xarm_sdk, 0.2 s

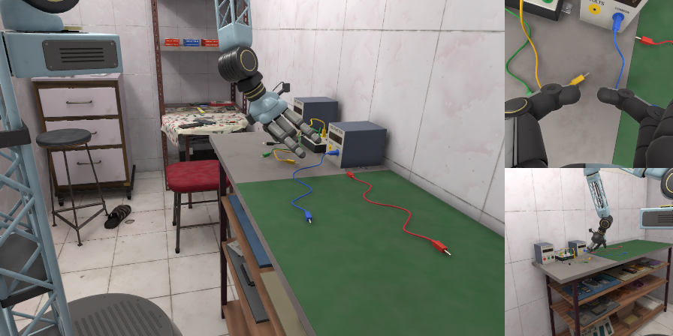R 615 -205 926, 52 -22 -83, -22 -97 12, 22, tips 0 -24 157, 30 125 157, 0 22 160, -30 125 157. Camera -100 -922 1242, 58 72 -37, 78 -62 2
arm.set_servo_cartesian([615.0, -205.2, 926.3, 171.8, -33.5, -8.5])
arm.set_gripper_position(122)
arm.move_thumb(0.0, -23.6, 157.4)
arm.move_index(30.3, 124.8, 156.9)
arm.move_middle(0.0, 21.5, 159.7)
arm.move_ring(-30.3, 124.7, 156.8)

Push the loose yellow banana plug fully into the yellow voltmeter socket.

arm.set_servo_cartesian([618.0, -205.8, 925.2, 170.9, -35.1, -12.4])
arm.set_gripper_position(121)
arm.move_thumb(0.0, -24.0, 157.5)
arm.move_index(30.3, 124.9, 156.7)
arm.move_middle(0.0, 21.9, 159.6)
arm.move_ring(-30.3, 125.1, 157.3)
